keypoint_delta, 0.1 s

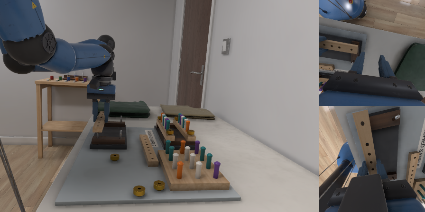R -196 208 811, 0 100 0, 99 0 15, 28. L -225 159 978, 0 100 0, -16 0 99, 42. Base. Camera 1067, 1 18 98, 100 -7 0

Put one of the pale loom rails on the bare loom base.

R500501500527501505473501496 L500500500 B500500500
